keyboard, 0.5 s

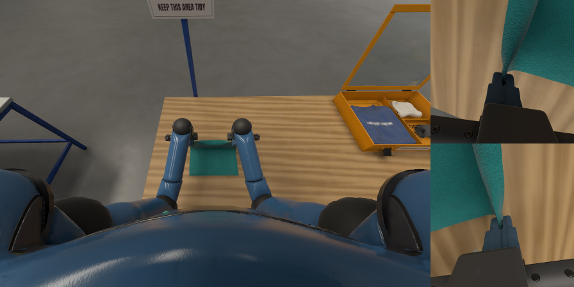R 105 683 404, 0 96 27, -2 -27 96, 4. L -133 684 405, -1 96 27, 2 27 -96, 4. Base. Head 0 60. Camera 788, 0 87 50, 100 0 0

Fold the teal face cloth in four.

R> d2 f1 s54 i8 x4 L> d4 f2 s55 i8 x4
